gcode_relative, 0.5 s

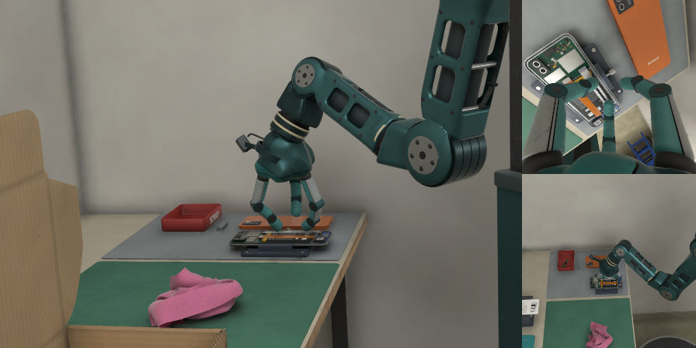R 468 115 41, 25 -19 -95, -13 -98 16, 40, tips 0 -28 152, 24 14 152, -25 14 152. Base. Camera -823 703 395, 91 -38 -19, -39 -92 -6

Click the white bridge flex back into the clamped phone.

G91 G1 X-0.4 Y-0.4 Z-5.9 A0.0 B0.0 C0.0 S40.5
M100 (thumb) 0.0 -1.4 -0.2
